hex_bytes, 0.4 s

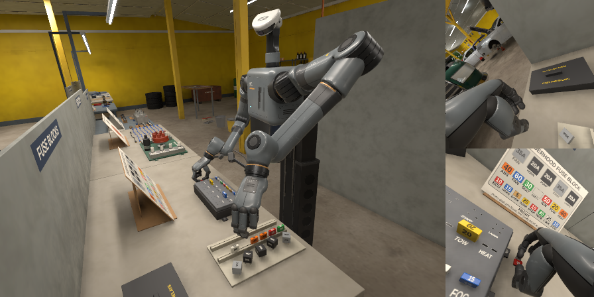R -160 592 1148, -3 100 -3, -94 -4 -35, 4, tips 17 30 107, 25 58 109, 6 44 66, -13 41 59. L 32 405 509, -1 100 0, 40 0 92, 20, tips 16 -28 124, 25 -65 125, 6 -65 125, -13 -41 67. Base. Camera 626, -2 33 94, 100 6 0

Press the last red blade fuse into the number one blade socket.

73A7D27EB7F97ECA67FFF800800800800800800800800800800800800800800800800800800CA5800800800800800800800800800800800800800800800
